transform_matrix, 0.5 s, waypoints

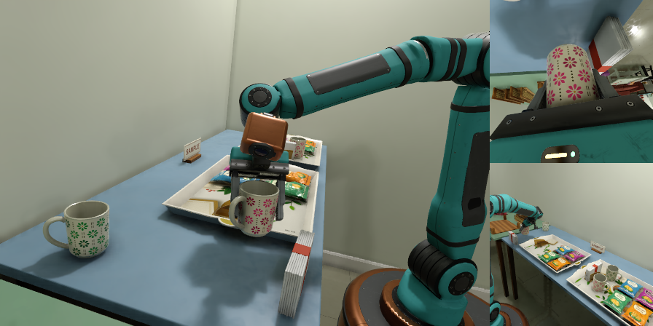R 580 404 117, -20 61 -76, -95 -32 0, 72. Camera 506 887 366, 21 -93 -31, -96 -25 11
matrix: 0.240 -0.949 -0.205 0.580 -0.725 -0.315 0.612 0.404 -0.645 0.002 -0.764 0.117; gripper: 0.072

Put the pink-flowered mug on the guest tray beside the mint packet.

matrix: -0.420 -0.834 0.357 0.586 -0.639 0.551 0.537 0.313 -0.645 -0.003 -0.764 0.147; gripper: 0.062
